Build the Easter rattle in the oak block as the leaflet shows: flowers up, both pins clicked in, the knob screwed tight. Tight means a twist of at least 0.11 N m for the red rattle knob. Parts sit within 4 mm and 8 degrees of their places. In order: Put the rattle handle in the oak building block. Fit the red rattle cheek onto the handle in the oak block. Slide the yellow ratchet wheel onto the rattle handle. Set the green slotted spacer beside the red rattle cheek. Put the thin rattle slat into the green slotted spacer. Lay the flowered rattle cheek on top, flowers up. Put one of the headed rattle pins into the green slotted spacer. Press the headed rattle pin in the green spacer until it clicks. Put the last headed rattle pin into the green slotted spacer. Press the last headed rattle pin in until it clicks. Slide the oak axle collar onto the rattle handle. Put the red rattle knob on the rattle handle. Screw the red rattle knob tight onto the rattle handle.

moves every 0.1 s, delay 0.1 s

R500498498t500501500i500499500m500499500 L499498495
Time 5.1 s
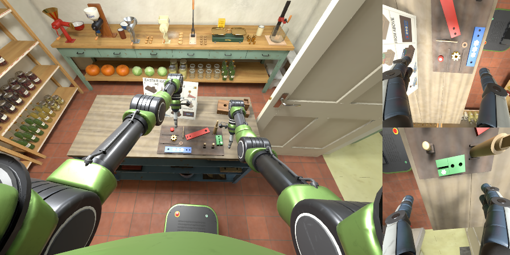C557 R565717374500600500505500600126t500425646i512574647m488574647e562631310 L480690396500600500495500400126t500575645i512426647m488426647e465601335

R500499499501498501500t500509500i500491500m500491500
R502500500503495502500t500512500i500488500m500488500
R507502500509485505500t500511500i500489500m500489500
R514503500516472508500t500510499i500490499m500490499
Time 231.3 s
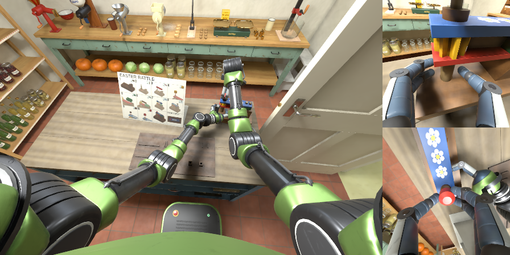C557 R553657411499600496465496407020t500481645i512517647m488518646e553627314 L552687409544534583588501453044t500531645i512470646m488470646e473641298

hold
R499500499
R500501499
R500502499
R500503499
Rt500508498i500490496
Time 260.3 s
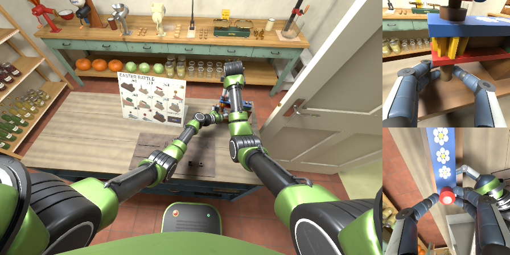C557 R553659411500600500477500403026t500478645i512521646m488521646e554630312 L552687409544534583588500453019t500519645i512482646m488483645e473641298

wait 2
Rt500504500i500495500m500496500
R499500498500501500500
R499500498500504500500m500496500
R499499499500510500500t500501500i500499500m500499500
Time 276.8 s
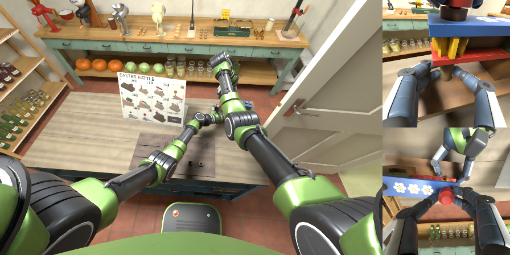C557 R553660411499600500400499495026t500477646i512521647m488519646e547611325 L552687409544534583588501453019t500519645i512483645m488483645e473641298

R500499499501431499500t500499500m500503500
R500499499501431499500
R500499499501430499500i500500499m500502500
R500499499501434500500
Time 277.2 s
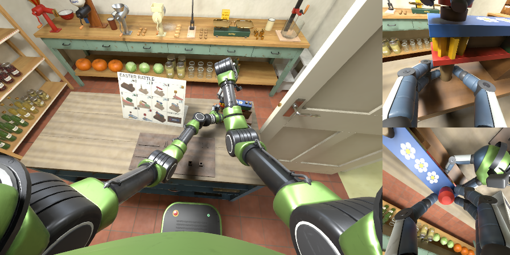C557 R553660411499600499433499426031t500475646i512524647m488523647e550625316 L552687409544534583588501453019t500519645i512482645m488483645e473641298

R500498500502452500500
hold
hold
hold
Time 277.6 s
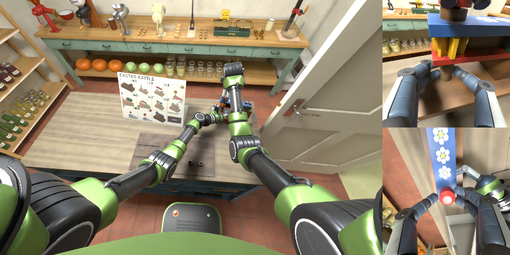C557 R553660411500600500477500403031t500475646i512523646m488523647e554630311 L552687409544534583588501453019t500519645i512482645m488483645e473641298

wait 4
R499500499
hold
hold
hold
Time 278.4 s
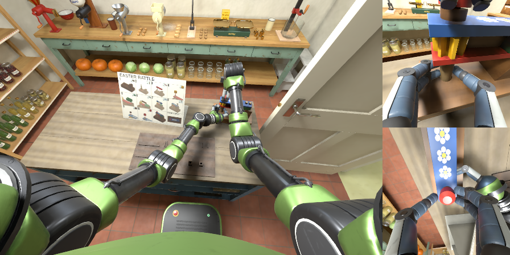C557 R553660411500600500478500402031t500475646i512523646m488524647e554630311 L552687409544534583588501453019t500519645i512482645m488483645e473641298

R500499498t500505500i500496500m500496500
R501499498500501500500m500495500
Rt500505500i500496500m500495500
R500499499t500503499i500499500m500498500
R500499499500503500500t500509496i500494498m500494498
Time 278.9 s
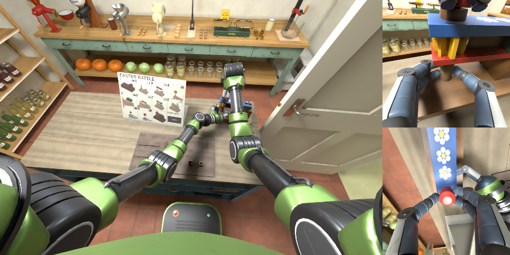C557 R553660411500600500477500403024t500479646i512520647m488520647e554630311 L552687409544534583588501453019t500519645i512483645m488483645e473641298

R500499499500508500500t500515494i500489496m500490496
R500499499500520500500
R500499499500532500500t500514495i500488496m500489496
R500499498500541499500i500487496
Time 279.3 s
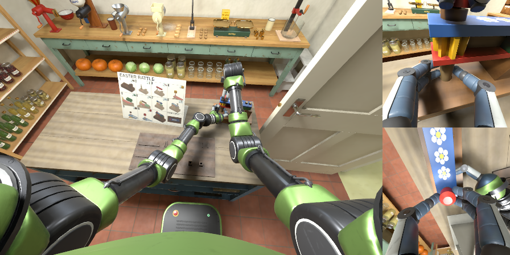C557 R553660411499600500469500405020t500482645i512520646m488518646e554630311 L552687409544534583588501453019t500519645i512483645m488483645e473641298

R500498498500542499500
R500498499500531499500
hold
hold
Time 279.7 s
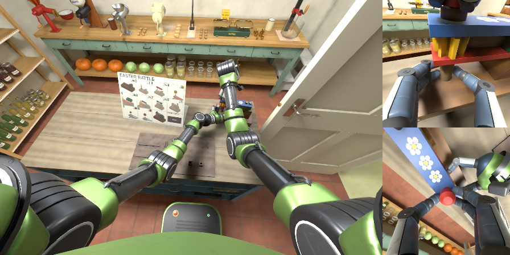C557 R553661411500600500432500427020t500482645i512520646m488518646e551626314 L552687409544534583588501453019t500519645i512483645m488483645e473641298

hold
hold
hold
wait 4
R499498499500504500500
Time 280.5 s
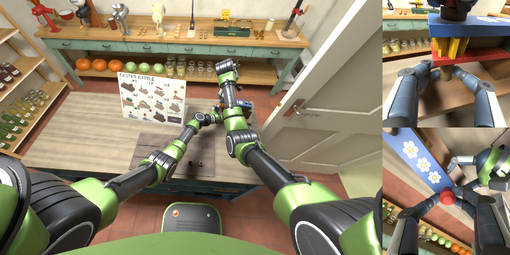C557 R553661411500600500428500430020t500482645i512520646m488518646e550626315 L552687409544534583588501453019t500519645i512483645m488483645e473641298

R499498498500511500500
R499498498500530500500
R500498498500547500500
R500497498500542499500
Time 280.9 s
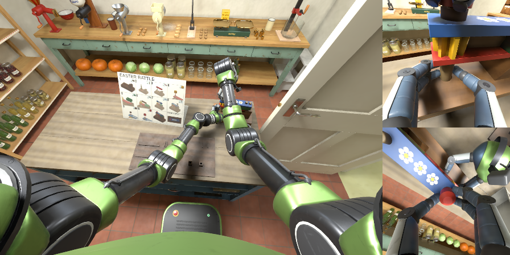C557 R553661411499600500416499445020t500482645i512520646m488518646e550624316 L552687409544534583588501453019t500519645i512483645m488483645e473641298

R500497499500526499500
hold
hold
R500498498
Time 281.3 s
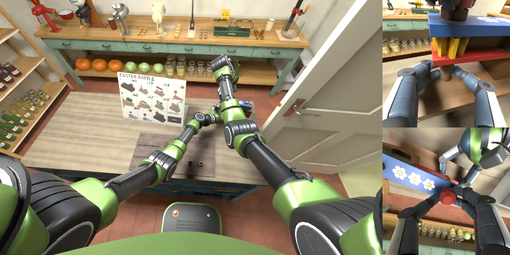C557 R553660411500600500404500472020t500482645i512519646m488518646e548618321 L552687409544534583588501453019t500519645i512482645m488483645e473641298

hold
hold
R499498498500504500500t500512496i500488496m500490497
R499498498500510500500
R499498498500523500500
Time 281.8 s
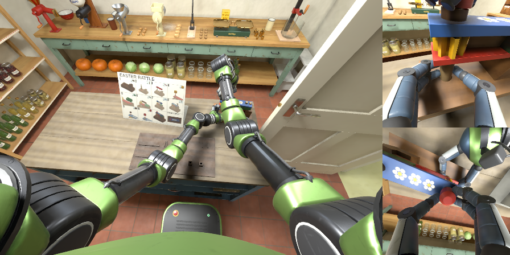C557 R553660411500600500403500474020t500481645i512519646m488518646e548618321 L552687409544534583588501453019t500519645i512483645m488483645e473641298

R500498498500533500500
R500498498500529500500i500489496
R500498498500518499500m500490497
R500498498
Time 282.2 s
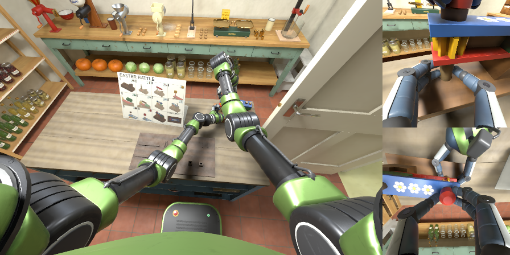C557 R553660410499600500400499504020t500481645i512518646m488519646e548611325 L552687409544534583588500453019t500519645i512482646m488483645e473641298

Rt500508498i500495499m500493498
Rt500509497i500494498m500492497
Rt500510497i500493498m500490497
Rt500511496i500492497
Rt500510496i500493497
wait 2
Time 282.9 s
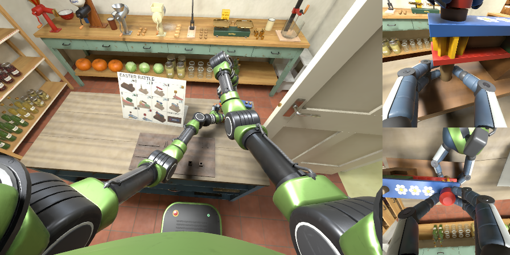C557 R553660410500600500400500508020t500481645i512518646m488520646e547610326 L552687409544534583588501453019t500519645i512482646m488483645e473641298

R500498498500497500500t500505499i500497499m500495499
R500498498500492500500t500500501i500500501m500499500
R499498499500479500500t500498500i500501500m500501500
R499499499500466500500t500498500i500502500m500503500
R499499499500456500500t500497499i500503499m500503499
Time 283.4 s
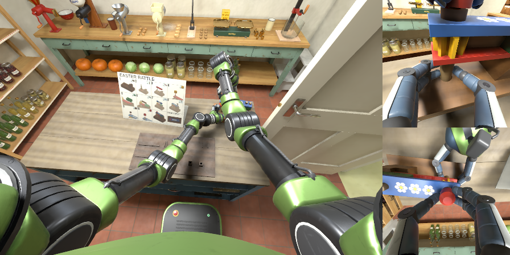C557 R553660410500600500400500499023t500480646i512519647m488521647e547612325 L552687409544534583588501453019t500519645i512482646m488483645e473641298

R499499499501451500500m500502500
R500499499501450500500
R500499499501452500500t500499500i500501500
R500499499501465500500t500499500i500501501
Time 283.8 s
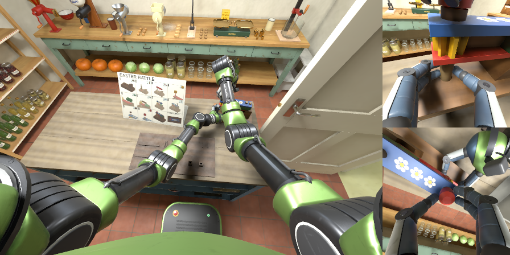C557 R553660411500600500414499449028t500477645i512522646m488523647e549622318 L552687409544534583588500453019t500519645i512482646m488483645e473641298

Ri500501501
hold
hold
hold
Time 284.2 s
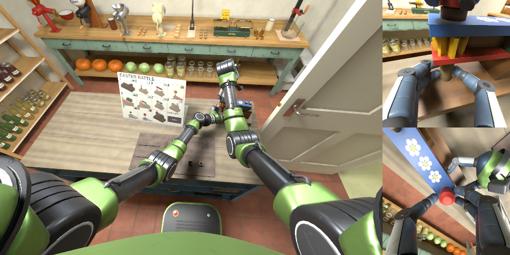C557 R553660411500600500433500426030t500476645i512523647m488523647e551626314 L552687409544534583588501453019t500519645i512482646m488483645e473641298

hold
Rt500504501i500495500m500495500
R500499499500501500500 Lt500481493m500514495
Rt500504500i500495500m500495500
R500499500500502500500t500504499i500497499m500497499
R500499499500504500500t500510496i500493497m500492497
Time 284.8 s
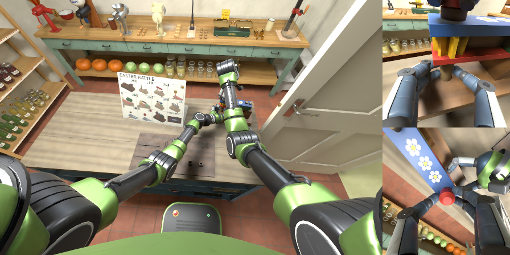C557 R553660411499600500433500426024t500479646i512519647m488520647e551626314 L552687409544534583588501453019t500519645i512482646m488483645e473641298

R500499499500508500500t500514494i500490496m500488496
R499499499500519500500t500513495i500491497m500489496
R499498499500530499500t500508497i500494498m500491497
R499498498500538499500t500509497i500493498m500490497
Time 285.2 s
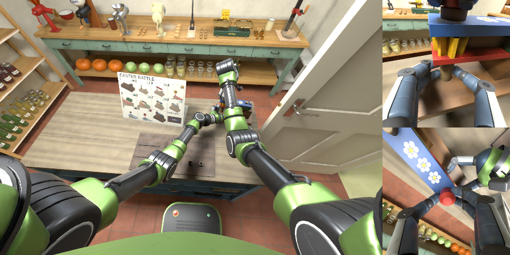C557 R553660411499600500426499432020t500481644i512518646m488519646e550625315 L552687409544534583588501453019t500519645i512482646m488483645e473641298

R500498498500540499500t500511496i500493498m500488496
R500498498500530499500t500512496i500493498m500486496
Rt500513495m500486495 Lt500483493m500513495
hold
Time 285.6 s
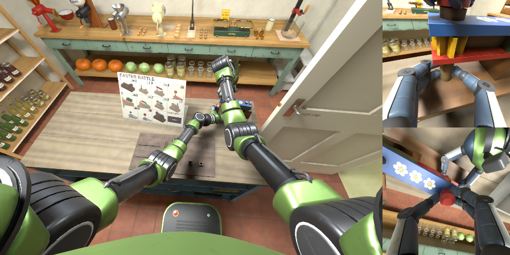C557 R553660411500600500405500467019t500481644i512515645m488520647e548619320 L552687409544534583588500453019t500519645i512482646m488483646e473641298

Rt500512495
Rt500511496i500495498
hold
Rm500487495
Li500518492m500515494
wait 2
Lt500491497i500509496m500508497
Lt500499500i500500501m500500501
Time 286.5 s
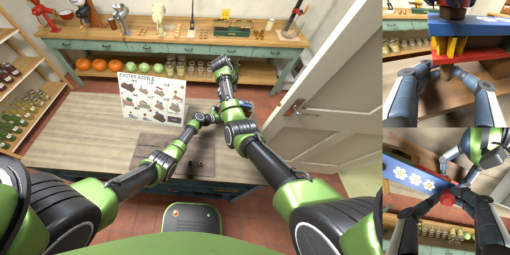C557 R553660411500600500404500472019t500482644i512515645m488520646e548618321 L552687409545534583588500452019t500519644i512482646m488483646e473641298

Lt500501500i500499500m500498500
Lt500503500i500497500m500497500
Lt500503499i500497499m500497499
Rt500512496i500494498m500486495 Lt500508500i500492500m500492500
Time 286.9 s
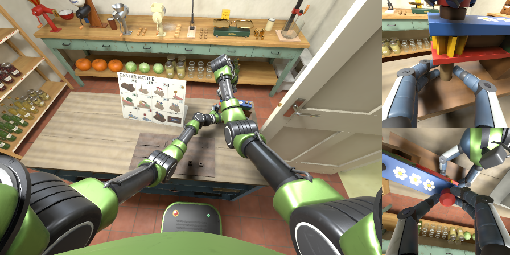C557 R553660411500600500404500472019t500482644i512516645m488520646e548618321 L552687409544534583588501453024t500521645i512480646m488481646e473641298

Lt500510500i500492500m500491500
Lt500507501i500493500
Li500496500
Lt500501501m500498501
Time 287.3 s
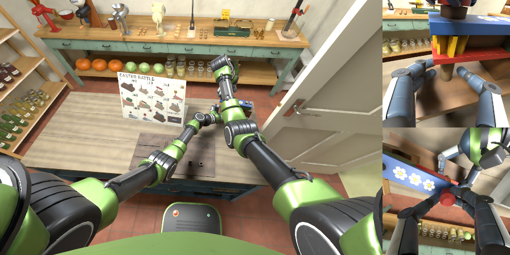C557 R554660411500600500404500473019t500482644i512516645m488519646e548618321 L552687409544534583588501453041t500530644i512472646m488472646e473641298

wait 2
L498497495
R500499498500499500500 L495495490
R501499497500497500500 L493495488
R501498496500494500500 L495495491
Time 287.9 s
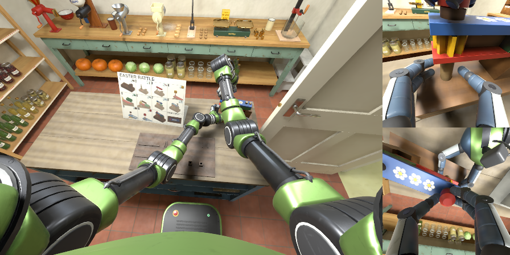C557 R553660411500600500404500472019t500482644i512516645m488520646e548618321 L552686408544534583588501453044t500531645i512471646m488470647e473642296

R501498496500494500500 L497497495
R501498497500495500500
hold
hold
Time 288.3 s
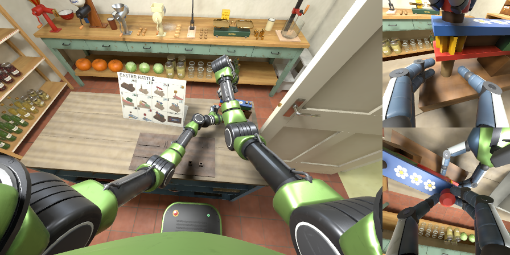C557 R554660410500600500406500467019t500482644i512516645m488520646e549620320 L551685406544534583588501453044t500531645i512471646m488470647e471644294

R500499498501500500500
hold
hold
hold
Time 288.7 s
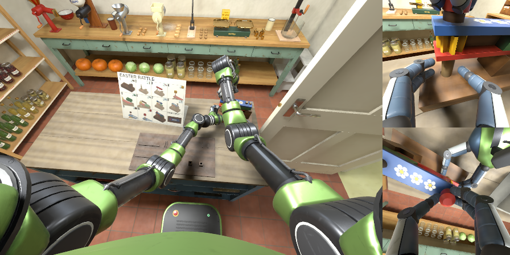C557 R554660410500600500406500466019t500482644i512516645m488520646e549620319 L551685406544534583588501453044t500531645i512471646m488470647e471644294

R499498499t500508497i500496499m500489496 L495497495
Rt500503499i500499500m500496499 L490494490
Rt500499500i500501500m500501500 L483491482
R499497498t500498500i500502500m500502500 L479487475
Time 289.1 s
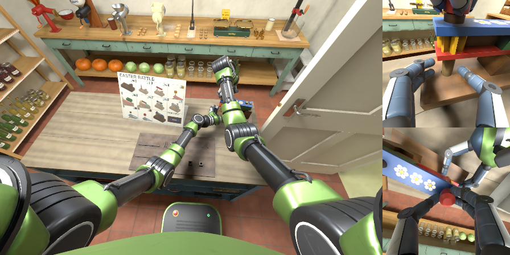C557 R554660410500600500406500466020t500481645i512516646m488520646e549620319 L549685405544534583588501453044t500531645i512471646m488470647e470645292

R500494498t500497500i500503500m500503500 L477485470
R500489498t500496500i500504500m500504500 L478484467
R500476499t500490500i500512500m500509500 L480483466
R500463499m500507500 L481482467
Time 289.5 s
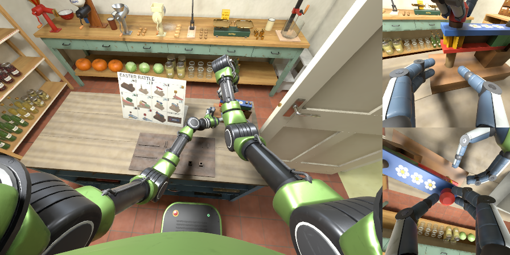C557 R554659410500600500406500466026t500477645i512519646m488523647e549620319 L543681397544534583588501453044t500531645i512471646m488470647e464651282

R500450499t500494501i500508501 L485484472
R500446499 L488487478
R500456499 L493492486
R500469499
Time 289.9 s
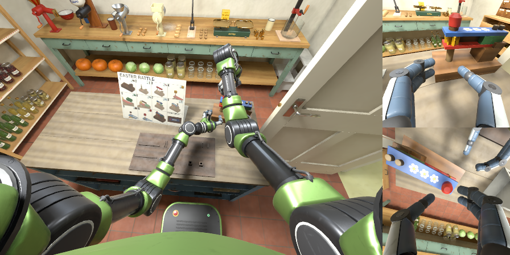C557 R554645410500600501406500466044t500469646i512530647m488530647e548616322 L537676387544534583588500453044t500531645i512471646m488470647e459655272

hold
R500492499
hold
hold
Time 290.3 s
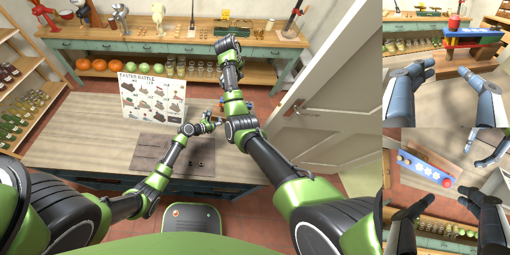C557 R554638410500600500406500466044t500469646i512530647m488530647e548614324 L537675386544534583588501453044t500531645i512471646m488470647e458655270

hold
hold
hold
hold
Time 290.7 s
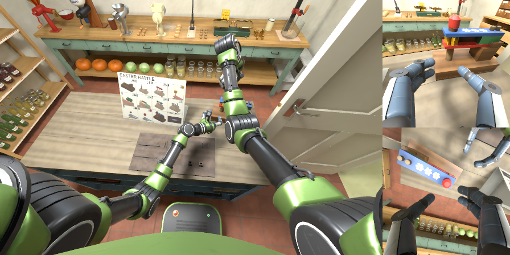C557 R554638410500600500406500466044t500469646i512530647m488530647e548614324 L537675386544534583588501453044t500531645i512471646m488470647e458655270

hold
hold
hold
hold
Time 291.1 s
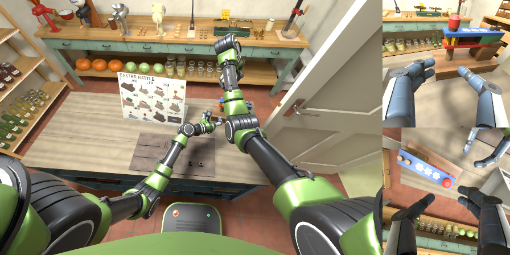C557 R554638410500600500406500466044t500469646i512530647m488530647e548614324 L537675386544534583588501453044t500531645i512471646m488470647e458655270

done
